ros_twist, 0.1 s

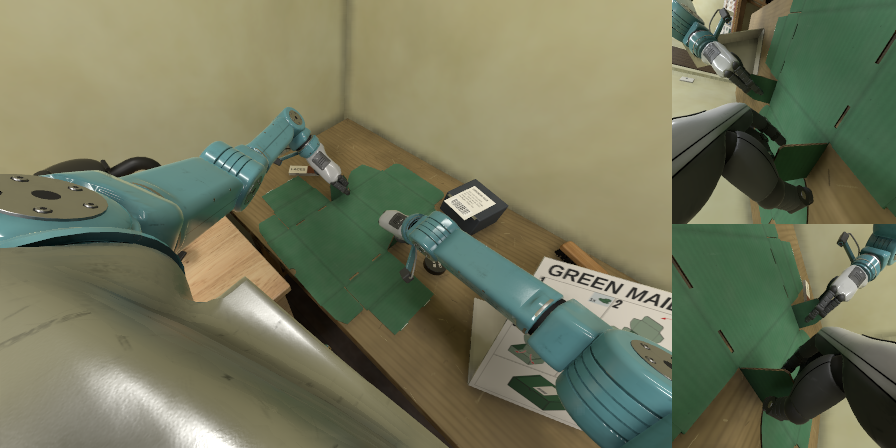R 513 163 50, 45 -8 -89, 17 98 0, 17, tips 15 25 124, 15 69 126, 7 44 74. L 555 393 51, 46 -8 -88, 18 98 0, 42, tips 15 -7 124, 15 -86 125, 6 -43 74. Base. Head 38 53. Camera 106 46 618, 47 37 -80, 62 -78 0

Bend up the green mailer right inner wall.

right_twist: {linear: {x: -0.001, y: 0.001, z: 0.097}, angular: {x: 0.00, y: 0.00, z: 0.00}}
right_gripper: {position: 0.016}
right_thumb: {thumb_x: 0.000, thumb_y: 0.000, thumb_z: 0.000}
right_index: {index_x: 0.000, index_y: 0.000, index_z: 0.000}
right_middle: {middle_x: 0.000, middle_y: 0.000, middle_z: 0.000}
left_twist: {linear: {x: 0.000, y: -0.001, z: 0.098}, angular: {x: 0.00, y: 0.00, z: 0.00}}
left_gripper: {position: 0.042}
left_thumb: {thumb_x: 0.000, thumb_y: 0.000, thumb_z: 0.000}
left_index: {index_x: 0.000, index_y: 0.000, index_z: 0.000}
left_middle: {middle_x: 0.000, middle_y: 0.000, middle_z: 0.000}
cmd_vel: {linear: {x: 0.000, y: 0.000}, angular: {z: 0.00}}
head: {pan: 0.00, tilt: 0.00}
